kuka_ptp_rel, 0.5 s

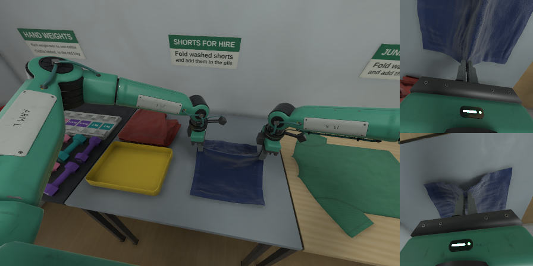R joints 98 37 -115 98 -85 67 -32, 600 -178 918, 0 6 -100, -100 0 0, 7. L joints 100 23 -118 93 -80 63 -25, 606 79 918, 1 -6 -100, -100 -1 -1, 4. Torso joints 657. Base. Head 9 43. Camera 139 12 1453, 72 11 -69, 15 -99 0

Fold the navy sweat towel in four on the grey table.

R: PTP_REL {A1 5.22, A2 0.63, A3 1.10, A4 1.04, A5 4.44, A6 3.81, A7 -0.79}
R: GRIP(7.6)
L: PTP_REL {A1 4.22, A2 1.16, A3 2.49, A4 1.38, A5 2.87, A6 4.06, A7 -0.37}
L: GRIP(1.5)
SET_torso({t1 -1.4})
